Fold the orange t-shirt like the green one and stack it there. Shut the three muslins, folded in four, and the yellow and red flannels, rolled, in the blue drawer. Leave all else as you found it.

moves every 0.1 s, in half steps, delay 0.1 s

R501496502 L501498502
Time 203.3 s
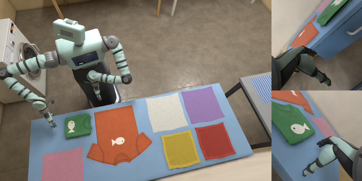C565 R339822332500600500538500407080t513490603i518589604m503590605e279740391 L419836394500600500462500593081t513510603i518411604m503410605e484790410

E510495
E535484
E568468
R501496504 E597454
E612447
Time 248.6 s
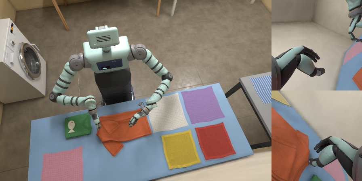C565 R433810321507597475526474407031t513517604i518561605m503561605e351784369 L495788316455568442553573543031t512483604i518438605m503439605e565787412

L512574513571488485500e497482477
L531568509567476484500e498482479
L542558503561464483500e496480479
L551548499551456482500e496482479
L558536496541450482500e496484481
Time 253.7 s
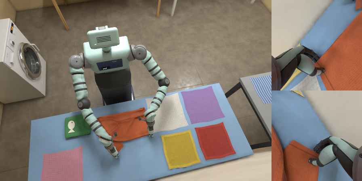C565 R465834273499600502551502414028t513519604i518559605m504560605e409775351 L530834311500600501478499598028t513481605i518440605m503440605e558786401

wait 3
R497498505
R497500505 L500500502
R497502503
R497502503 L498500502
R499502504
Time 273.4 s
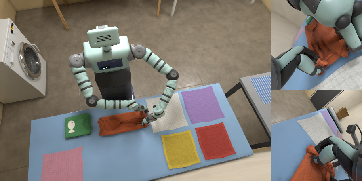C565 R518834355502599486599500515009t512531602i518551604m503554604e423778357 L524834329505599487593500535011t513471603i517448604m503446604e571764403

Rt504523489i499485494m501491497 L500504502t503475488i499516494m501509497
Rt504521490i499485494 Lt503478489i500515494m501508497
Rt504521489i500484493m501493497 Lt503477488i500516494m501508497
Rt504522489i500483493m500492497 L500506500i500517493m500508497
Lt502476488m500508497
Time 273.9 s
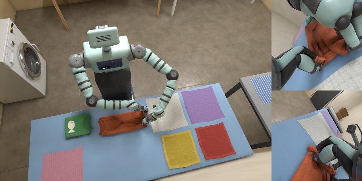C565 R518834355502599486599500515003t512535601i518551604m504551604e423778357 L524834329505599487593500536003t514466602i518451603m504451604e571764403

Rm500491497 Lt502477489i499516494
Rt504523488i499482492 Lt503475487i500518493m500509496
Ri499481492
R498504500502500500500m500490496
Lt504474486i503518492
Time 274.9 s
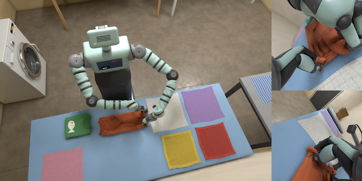C565 R518834355502599487599500515002t511535602i519549604m504551605e423778357 L524834329505599487593500535002t514467603i517452604m503453604e571764403

Li500520491
Lm501509496
Rt505526486
R498506498i497482491 Lt503471485
Lt504471484
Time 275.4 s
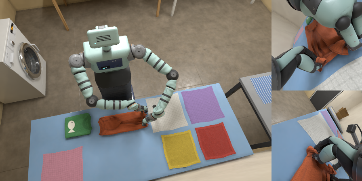C565 R519834355502599487599500515002t511535602i519548604m504551605e423778357 L524834330505599487594500535002t513467603i516452605m503454604e571764403

Rm500488495
Ri499481491 Lm501510495
hold
hold
hold
hold
hold
hold
hold
hold
hold
hold
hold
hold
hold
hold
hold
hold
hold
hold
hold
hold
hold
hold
Li501520490
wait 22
R495494497 L498496500
R491480496 L494482499
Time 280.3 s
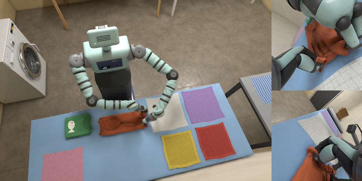C565 R518834355502599487599500515002t510535602i517549605m504551605e423777357 L524834330505599487594500535001t514467603i516452605m503454604e571763403

R486462497498500498500 L486464497500500498500
R480448500499500496500m500488494 L480450498
R473444500501500496500 L476444499501498496500
R470446498501500496500 L470446498
R466450495501500496500 L466452495500500498500
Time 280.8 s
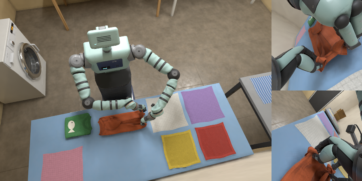C565 R513822354505599486599497515002t510535602i517549605m504551605e416772351 L519822328507599488593497536001t514467603i516452605m503454604e571756401

R465456492501500496500 L465456492501500496500
R461458492501500496500 L460458494
R457460493503500495500 L457460493501498496500
R454464494503500495500 L455462492501498496500
R453464492501500496500 L455464492501498496500e476474470
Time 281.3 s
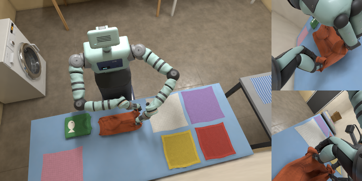C565 R503811351510599488599492515002t510535602i517549605m504551606e403767347 L509811326511599489593494537001t514467603i516452605m503454604e567749395

R453468492501500496500 L451468491501498496500
R451470491501500494500 L451470491501500496500
R449474491501500494500 L449472491501500496500
R449478491503500497500 L447476491501498496500
R447482489501498496500 L445480490499498496500
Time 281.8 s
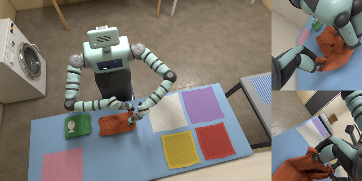C565 R489803348514598489598488515002t510535602i517549605m504551606e388764346 L495804323515598490592490538001t514467603i516452605m503455604e559743387

R445486490501500494500 L445486490499498496500
R445492490503500495500 L445492490501498496500t503470484
R443498488501500494500 L445496490501498496500
R445504490501500494500 L445502490499500494500
R445506490501500494500 L445506490499500494500
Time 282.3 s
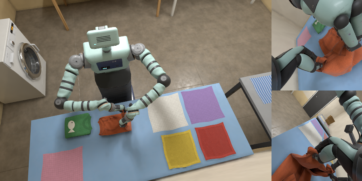C565 R474802345520597490597482515002t510536602i517549605m504551606e371765350 L480803319520598491591485539001t514467604i516452605m503454604e547741378

R445508490501500494500 L447508491501498496500i501521490e445498472
R447510491501500496500 L447510491501498496500
R449512491501500496500 L447512491499498496500t503470483
R449516491503500495500 L449514491
R449518491503500495500 L449516491499498496500
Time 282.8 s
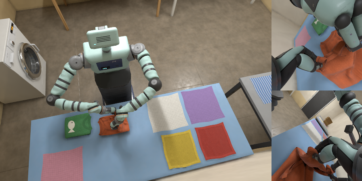C565 R459806341525596491596476514002t510536602i517549605m504551606e356766357 L465806316524597492590481540001t514467604i516451605m503454604e532742372

R449518491501500494500 L449518491
R451520491501500494500 L450520493501500496500
R453522492501500496500i499480490 L452522494501500496500
R455526490501500496500 L455526492499498496500
R459532491501500496500m500487494 L459530493499498496500
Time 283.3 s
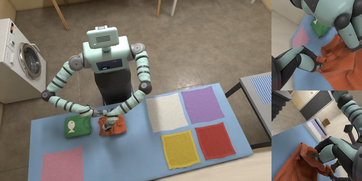C565 R445813338530595492595471514001t511536602i519549605m504551606e345769366 L451813313529596493588477541001t515466604i516452605m503455604e515747368

R462536494501500496500t506526486 L462534494499498496500
R462538494501500496500 L464538494
R466540495501500496500i496481491 L466540495498500498500
R470540496501500496500 L470540496498500498500
R476534497 L476532497498498498500
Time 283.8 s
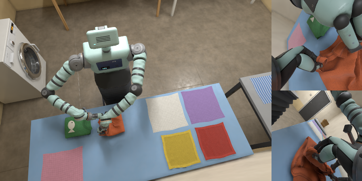C565 R435824336534594493593467514001t511536602i521548605m504551606e341776374 L441825311532595494587474542001t515467604i516452605m503454604e500756370

R484524499500500498500 L484520499
R494510501 L493510503
hold
L503496503500500500500
L503496503
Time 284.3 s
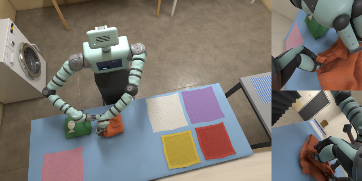C565 R433828335535593494593466514001t511536602i521548605m504551606e340778375 L439828310533594494586473543001t515467604i516452605m503454604e495759371

hold
hold
hold
R503496503 L503496505
L505496505
R503498503
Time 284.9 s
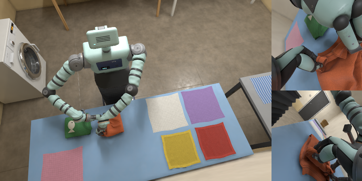C565 R433827335535593494593466514001t511536602i521548605m504551606e340778375 L439828310533594494586473543001t515467604i516452605m503455604e496759371

hold
R502496502
Rm500486493
hold
hold
Ri496480490
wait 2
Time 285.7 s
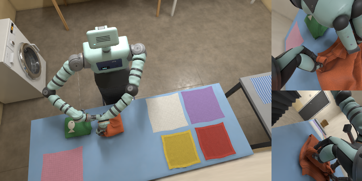C565 R434827335535593494593466514001t510536602i519549605m502551606e340778375 L439828310533594494586473543001t515467604i516452605m503455604e496759371

hold
hold
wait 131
R494498501 L496496501
R488498499 L487498501
R492498500t506518492i500486494m502492496 L491498502t501479490i501514494m501504498
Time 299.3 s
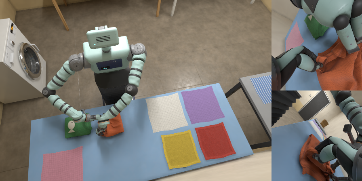C565 R432828335535593494593466514001t509536602i517549605m502551606e340778376 L438828310533594494586473543001t515467604i516452605m503455604e494759371

R498498502t504500499i501498498m501500498 Lt499497498i502501499m501495500
Rt503487502i501507500m501506499 Lt498511500i502492500m500489501
Rt503485502i500509500m500507499 Lt497513501i501491500m500489501
Rt502485502i500510501m500507500 Lt497514501i500491500m500491501
Rt501493501i500504501m500503501 L501496504t498507500i500495500m500496500
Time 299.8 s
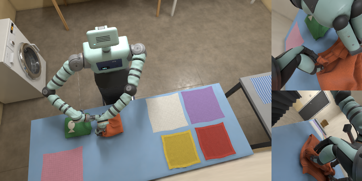C565 R432828335535593494593466514022t513522604i518557605m503557605e340778376 L438828310533594494586473543022t513477604i518443605m503443605e493760371

Rt500498500i500501500 Lt500502500i500499500m500499500
R500496502i500499500 L499496504
R490496500500500502500m500499500 L491496502498500508500
R480498498499500504500 L482496498497500516500t500499500
R474498496497500505500t500501500 L476496497496500520500
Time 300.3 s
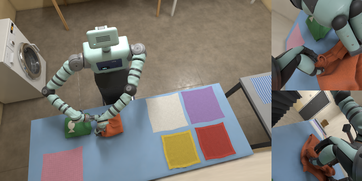C565 R429828334534594494593467514025t513520604i518558605m503558606e339777377 L435828309527596493588478543025t513480604i518442605m503442605e493760372

R470498496496500507500 L474498498495500522500
R468496495498500510500 L474496496493500523500
R470492496498500510500t500499500i500501500m500501500 L474490496493500521500t500501500i500499500
R478482497497500512500 L478482499497500516500
R486472499497500514500t500497500i500502500m500503500 L484472501497500512500t500503500i500497500m500498500e498490498
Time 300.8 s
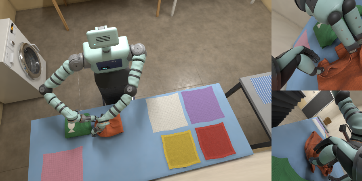C565 R421827333526596491596476514025t513520604i518558605m503558606e335772378 L427827308509599489590497543025t513480604i518442605m503442605e493763372

R496458501497500514500i500502500e498456483 L496460501
R507448504497500514500t500498500i500502500 L507450506t500503500i500497500m500497500
R521448507497500512500t500497500i500503500m500503500 L521446509t500503500m500497500
R531454509498500510500 L530452511i500498500m500497500
R535462510498500508500t500496500i500504500m500504500 L537462510t500503500i500497500m500496500
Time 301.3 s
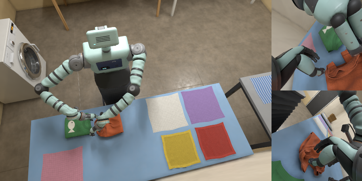C565 R423815333514598488598487515032t513517604i518562605m503562606e336761373 L429815308507599488590499543033t512483604i518438605m503438605e502755369

R533474509498500508500 L535474510
R521486507 L521486509t500502500
R507494504500500502500
hold
hold
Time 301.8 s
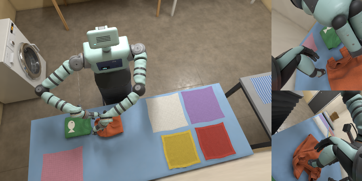C565 R428812334510599488599491515038t513514604i518565605m503565606e338760370 L434812309507599488590499543038t512486604i518436605m503435605e508752369

R517498506t500502500i500498500m500498500 L515496505500502502500t500498500i500502500m500503500
R535498510500498502500t500506499i500496499m500497499 L531496507500504502500t501494500i500503500m500502500
R550498515501498506500t500503500i500498500 L549498511500504502500t500498500i500502500m500502500
R562498517501498506500t500506499i500496499m500497499 L561500513502506500500t500494499i500503499m500502499
R568498519499498506500t501513498i500492499m500495499 L566500514502508500500t501487497i499508498m500505498e558502508
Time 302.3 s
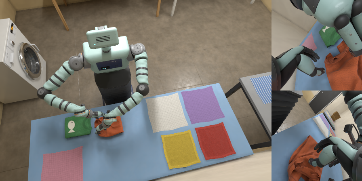C565 R437812336508599488599494516031t513518604i518562605m503562605e345762364 L443812311505599488592500540031t513482604i518438605m503437605e518753369

R568500519499498506500t500501500i500499500m500500501 L566500514502508500500t500499500i500501500m500501500e557502510
R565502520501498504500t500504500i500497500m500498500 L566502514502506500500t500496499i500502500m500502500e557508512
R564506518t499493502i500503501m500501501 L566504514502506500500t499507501i500497501m500499501e554512516
R562512517500500502500t500495501 L565512514502506500500t500505501e550516517
R560520517499500504500 L561520513502506500500
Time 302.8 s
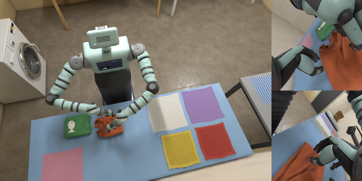C565 R455814341504599489598498517026t513521605i518559605m503560605e360766355 L461814314504599489594500534027t513479604i518440605m503440605e534754373

R554528516502500502500 L557530512502506500500
R548532513t500499500 L553532511502506500500
R536530512 L541530511
R525520509500500500500 L527522508502502500500
R513510507 L513510505
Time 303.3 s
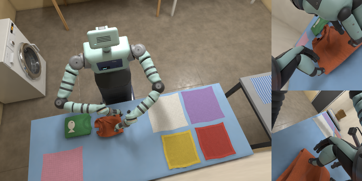C565 R467823344502599490598500517029t513518605i518560605m503560606e371773352 L474823316503599490595501530029t513481604i517440605m503439605e543761378

hold
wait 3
L500496502
R498496502 L498496502
hold
hold
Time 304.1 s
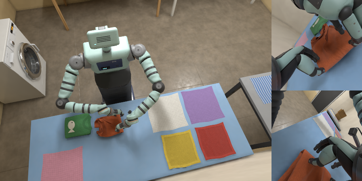C565 R467823344502599490599500517029t513518605i518560605m503560606e372773352 L474823316503600490595500530029t513481604i517440605m503439605e543761378

hold
R502510500 L502510500
R502522500 L502522500
R502526500 L502524500498500500500
R502526498 L502524502
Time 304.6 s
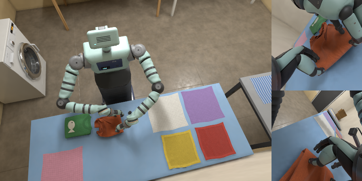C565 R467827343502599490598500517029t513518605i518560605m503560606e372776353 L474828316503599490595500530029t513481604i517440605m503439605e542764378

R502526498 L502526502
R502524500 L502524500
R502514500498502502500 L502512502
L502502502
R500500502500500500500 Li500500501
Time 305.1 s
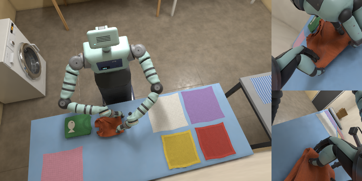C565 R468832343501599489599500516029t513518605i518560605m503560606e374779354 L474832316502599490595501530029t513481604i517440605m503439605e541767379

L502502500500500498500i501500501m500501500
hold
L502500502
hold
L502502502
R500502502
L502502502
Lm500500501
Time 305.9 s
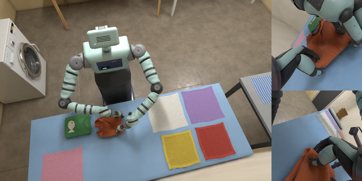C565 R468833343501599489599500517029t513518604i518560605m503560606e373779354 L474832315503599490595501530029t513482604i518440606m503440605e541767378

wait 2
R500502500 Li500499500
Rt500502500i500498500m500498500 Lt500498500i500502500m500503500
Rt500507499i500496499m500497499 Lt500494499i500505499m500503499
Rt500502500i500498500m500498500 Lt500498500i500502500
Rt500507499i500496499m500497499 Lt500494499i500505499m500503499
Rt501513497i500492498m500496499 Lt501489497i500508498m500505498
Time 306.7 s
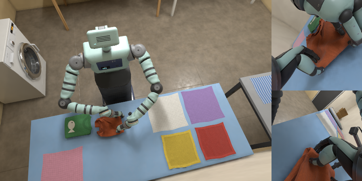C565 R467833343501599489599500517025t513520604i518557605m503558605e374779354 L474832315503599490595500530024t513479604i518442605m503442605e540767378

R502502502t502518495i500489497m500494498 L503504503t501484495i499511497m500506498
Rt502518494i499490497m500494498 L503502503t501484495i499511497m500507498
Rt503520492i499488496m500493498 Lt502481492i499514495m500508498
Rt502513495i499491497 Lt502486494i500511496
R500500502t502508498i500494499m500497500 L502500502t502490497i500509498
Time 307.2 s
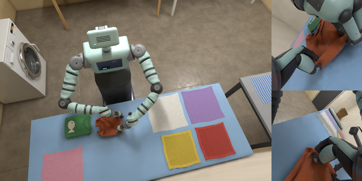C565 R468833343502599489599500517004t513534601i517549603m503552603e374779354 L474833315503599490595500530003t513466601i517450603m503449603e541768378

R500502502t501504499i500496499 L502502502t501495499i500506499m500503500
Rt501501500i500497500m501499500 Lt501498500i500504499m500502500
Rt501499501i500498500 Lt500500501i500503500m500502501
Rt501498501i500499500m500499500 Lt500501501i500502500m500501500
Rt501497501i501500500 Lt500502501i500501500m500501500
Rt500497502m500500501 Lt500502501i500500501m500499500
Rt500496502i500500501m500499501 Lt500503502i500499501m500499501
